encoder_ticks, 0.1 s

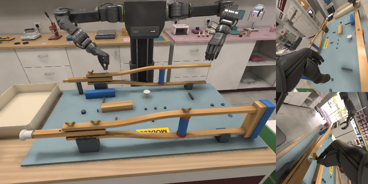R joints 89 86 -104 123 117 -46 -76, 396 -253 185, 26 9 -96, -2 100 8, 0, tips 13 34 105, 15 45 106, 5 37 53, -8 36 47, -18 35 43. L joints 115 79 -116 112 105 -52 -17, 476 299 262, -1 -1 -100, -71 70 0, 40, tips 13 -13 104, 17 -66 106, 3 -66 106, -11 -67 102, -23 -68 92. Torso joints 845. Base. Camera 1207 -118 551, -83 5 -55, 7 100 -1
3060,3025,868,3442,3381,1529,1181,0,13,34,105,15,45,106,5,37,53,-8,36,47,-18,35,43,3361,2946,731,3321,3239,1461,1858,40,13,-13,104,17,-66,106,3,-66,106,-11,-67,102,-23,-68,92,845,0,0,2048

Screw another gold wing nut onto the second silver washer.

3056,3028,866,3446,3380,1542,1172,0,15,45,102,16,34,102,5,38,53,-9,36,47,-18,34,43,3361,2947,731,3321,3238,1460,1859,41,13,-12,104,17,-66,106,3,-66,106,-11,-66,102,-23,-68,92,845,0,0,2048
